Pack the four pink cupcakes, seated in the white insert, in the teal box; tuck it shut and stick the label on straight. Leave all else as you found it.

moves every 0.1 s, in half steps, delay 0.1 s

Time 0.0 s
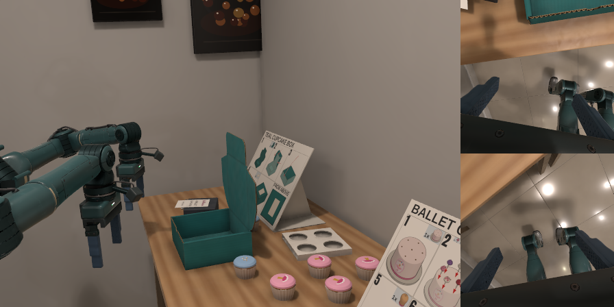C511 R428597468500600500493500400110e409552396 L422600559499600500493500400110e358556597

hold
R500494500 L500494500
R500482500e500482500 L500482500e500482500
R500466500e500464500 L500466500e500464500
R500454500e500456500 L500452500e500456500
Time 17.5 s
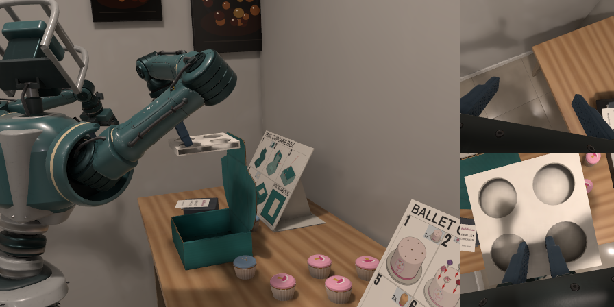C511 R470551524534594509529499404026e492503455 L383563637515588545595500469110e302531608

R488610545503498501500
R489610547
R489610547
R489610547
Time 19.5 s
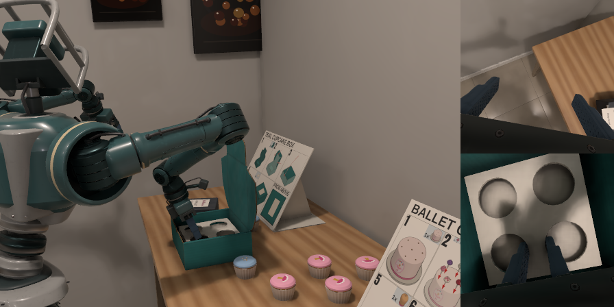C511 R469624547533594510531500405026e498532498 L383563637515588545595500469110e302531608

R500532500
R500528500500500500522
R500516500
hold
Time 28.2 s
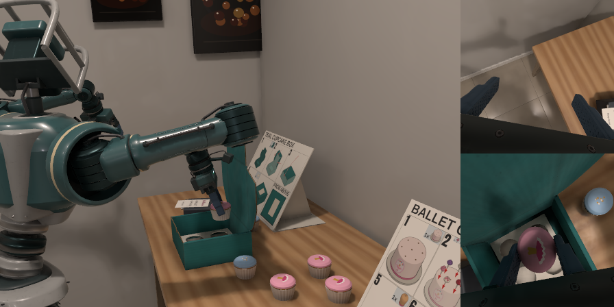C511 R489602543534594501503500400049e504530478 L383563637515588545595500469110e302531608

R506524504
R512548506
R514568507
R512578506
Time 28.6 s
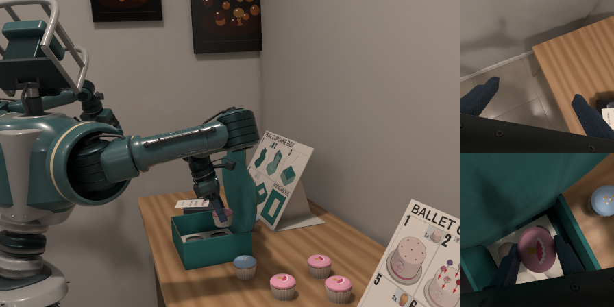C511 R491610544534594501503500400049e504533479 L383563637515588545595500469110e302531608

R506568504e500530518
R502554499e497520517
R500542500
R500536500500500500519
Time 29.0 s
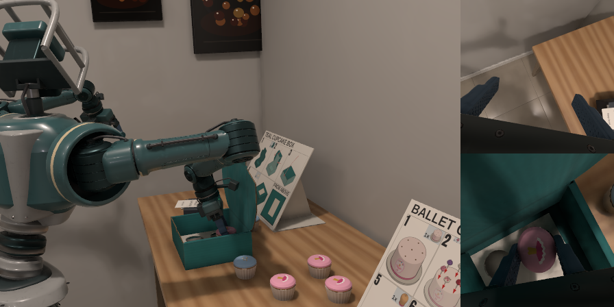C511 R492624544534594501503500400049e504540483 L383563637515588545595500469110e302531608

R500520500
hold
hold
hold
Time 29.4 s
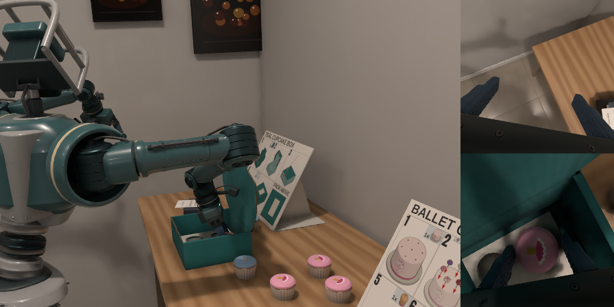C511 R492627544534594501503500400068e504543484 L383563637515588545595500469110e302532608

R500500500
R500496500
R497478499
R495456498
R493428495
R491410482500500500508e501452469
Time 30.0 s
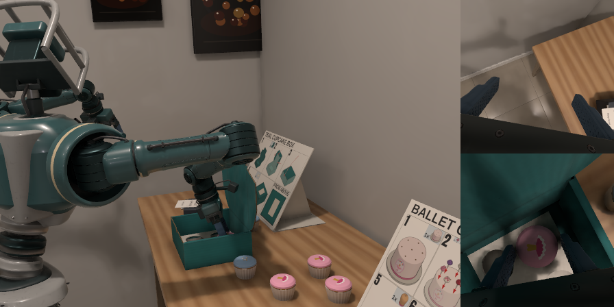C511 R491622544534594501503500400068e504540483 L383563637515588545595500469110e302532608

R496422449
R500444416
R504462398
R511470393
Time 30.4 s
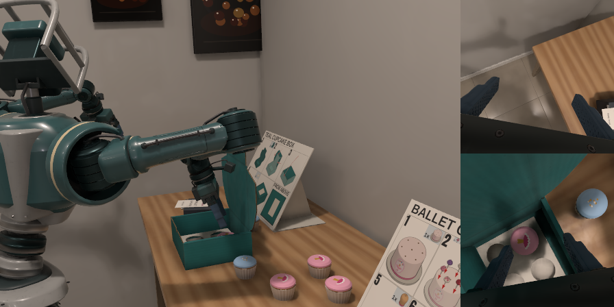C511 R490606533534594502504501400076e505532469 L383563637515588545595500469110e302531608

R524478393
R539484397
R555494403
R568500410
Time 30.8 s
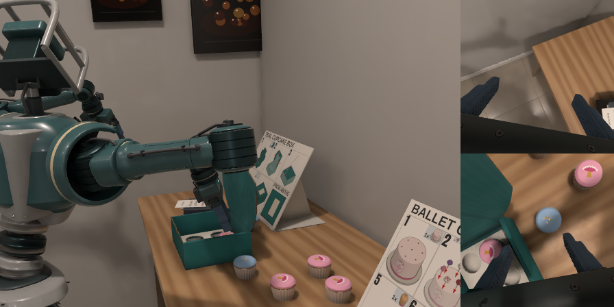C511 R495600511534594502504501400076e500537439 L383563637515588545595500469110e302531608

R579504420
R587508427
R589510431
R590510433
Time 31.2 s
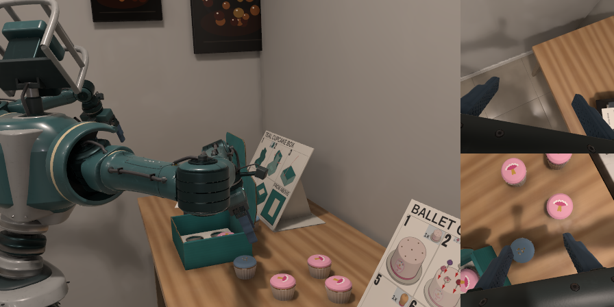C511 R512601493534594502504501400076e488547417 L383563637515588545595500469110e302531608

R589510435e469522473
R584510440e478522482
R565508451
R545506465498500501500
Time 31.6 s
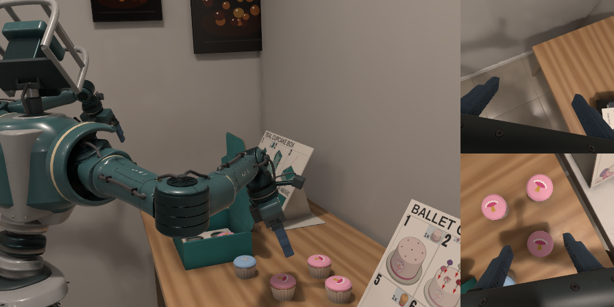C511 R532603478534594502504501400076e480552409 L383563637515588545595500469110e302531608

R524502484
R507500497499500498500
hold
hold
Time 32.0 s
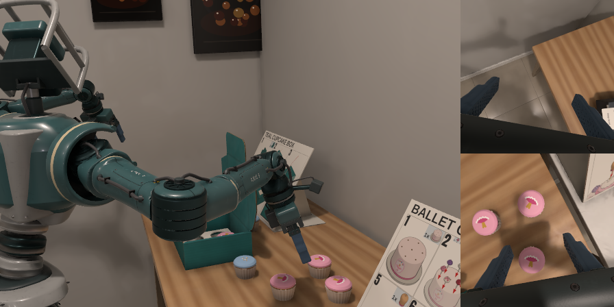C511 R538604474534594501504500400076e480552409 L383563637515588545595500469110e302531608

R514514502
R533528504
R549542505
R558552505
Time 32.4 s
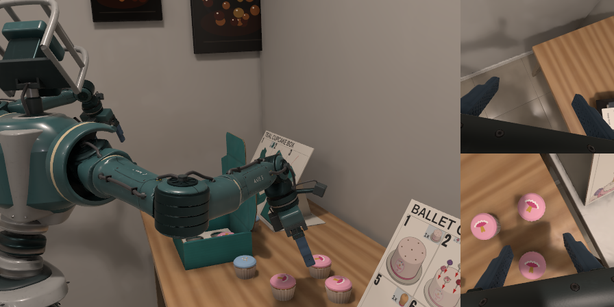C511 R541607474534594501504500400076e481551410 L383563637515588545595500469110e302531608

R556554506
R552554506
R541550503
R529544501
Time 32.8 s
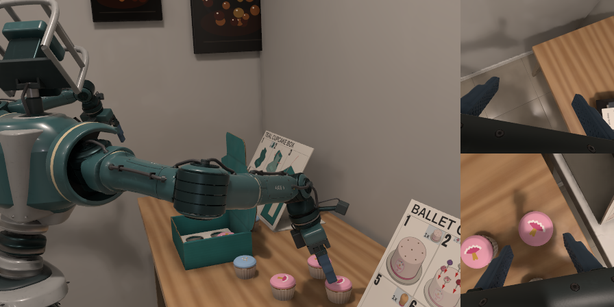C511 R554619475534594501503500400076e489547418 L383563637515588545595500469110e302531608

R521540501
R513536500500500500471
R507522501
hold
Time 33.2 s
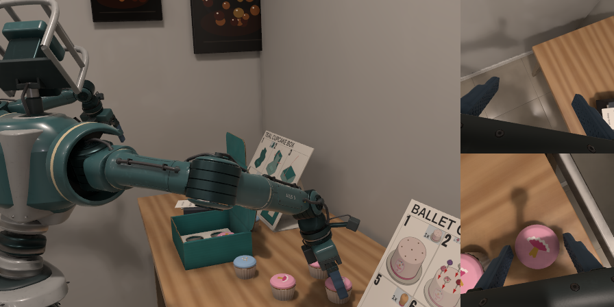C511 R559628475534594501503500400073e493546424 L383563637515588545595500469110e302531608

hold
hold
hold
hold
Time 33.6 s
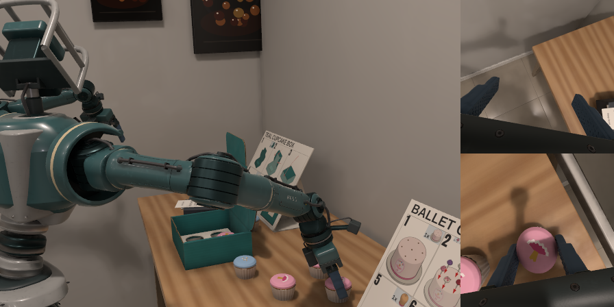C511 R559629475534594501503500400052e494546425 L383563637515588545595500469110e302531608

hold
R500496500
R500476500
R496450502
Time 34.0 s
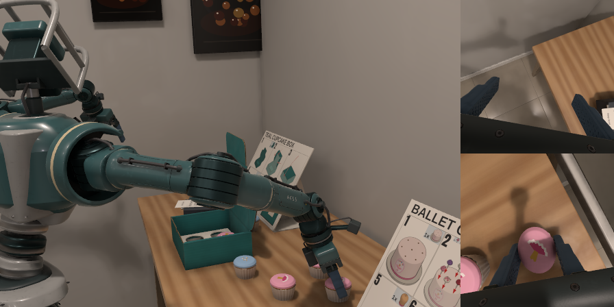C511 R559629475534594501503500400049e494546425 L383563637515588545595500469110e302531608

R473432508
R447422519
R420434527
R403448533
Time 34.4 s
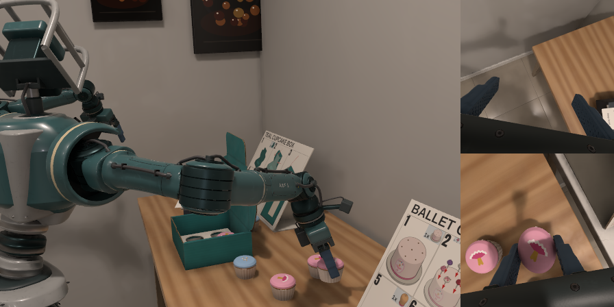C511 R553615477534594501504500400048e489547419 L383563637515588545595500469110e302531608

R395456535
R393458536
R393458536
R395460539
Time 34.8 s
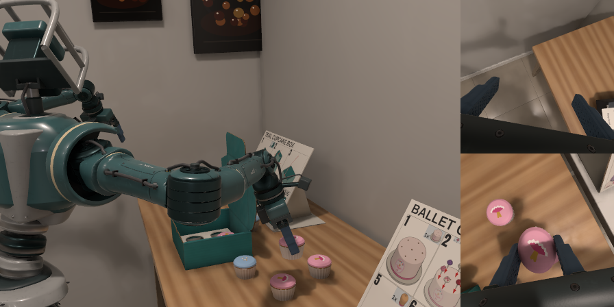C511 R531604485535594501504500400048e485548414 L383563637515588545595500469110e302531608

R397464549
R401470561
R410480576501500502500
R421488591e563446608
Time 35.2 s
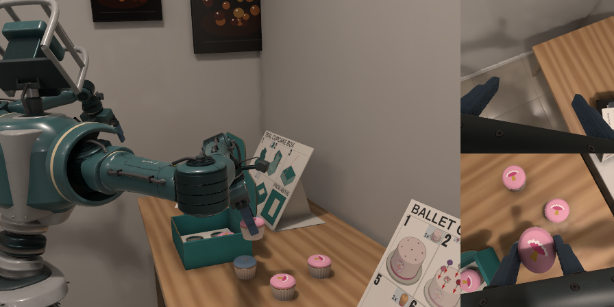C511 R508596495535594501504500400048e490545420 L383563637515588545595500469110e302531608

R436498602e559444633
R452506609500500500500
R461516614
R469518617
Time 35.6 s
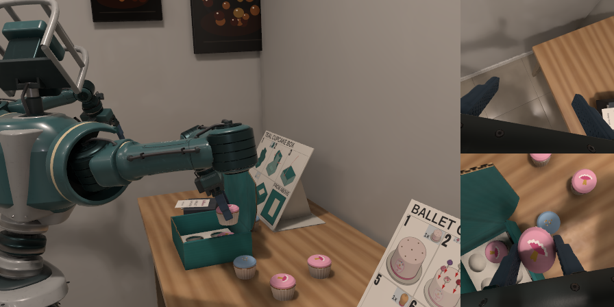C511 R494595517535594501503500400048e503535447 L383563637515588545595500469110e302531608

R471520616e503488636
R471520616
R473518615
R473518610
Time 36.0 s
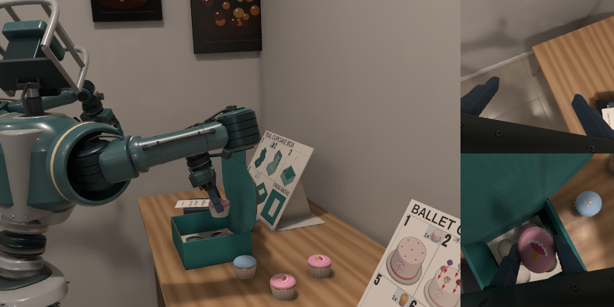C511 R488599542534594501503499400048e504532477 L383563637515588545595500469110e302531608

R479516590
R485510562
R493506532
R499502512
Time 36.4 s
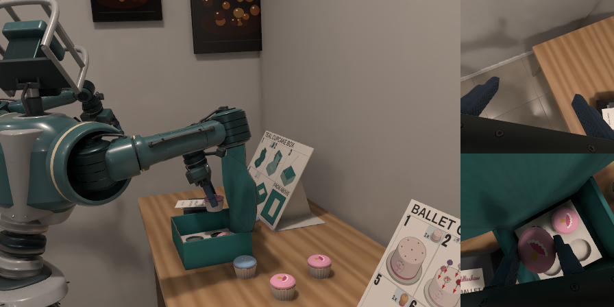C511 R483602561534594501503499400048e499534496 L383563637515588545595500469110e302531608

hold
hold
R504524500e498504505
R510550502
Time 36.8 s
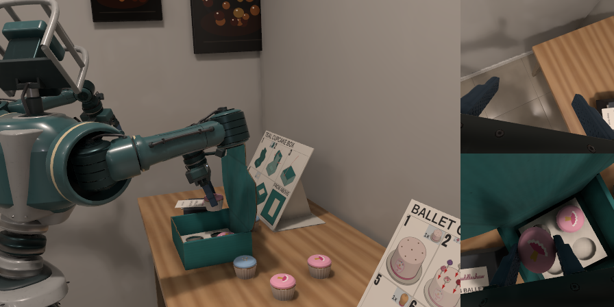C511 R483603563534594501504500400048e499535498 L383563637515588545595500469110e302531608

R512570503
R510580502
R506570499
R502554499
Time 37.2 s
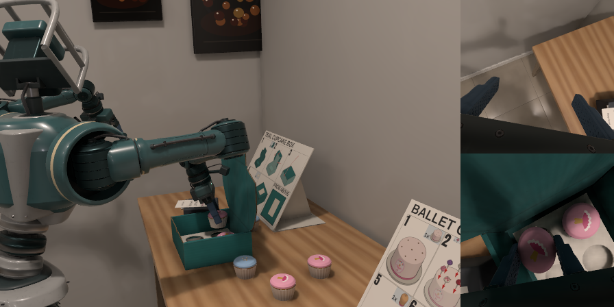C511 R485619563534594501503500400048e499542499 L383563637515588545595500469110e302531608

R500542500e497516508
R500536500500500500520
R500520500
hold
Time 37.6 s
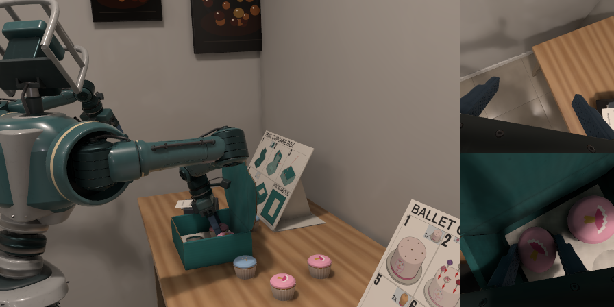C511 R486628563534594501503500400056e498547501 L383563637515588545595500469110e302531608

hold
hold
R500500500
R500496500
R497478499
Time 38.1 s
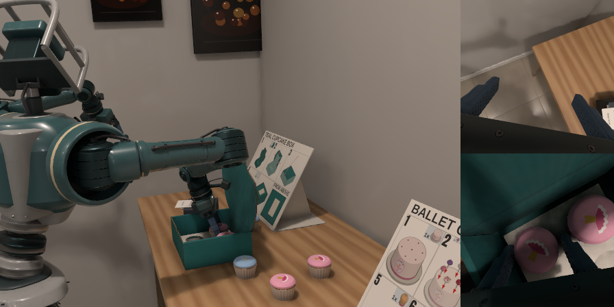C511 R486628563534594501503500400068e498547501 L383563637515588545595500469110e302531608

R495452498500500500508
R494422492
R497408479e510450471
R510422446e520452440
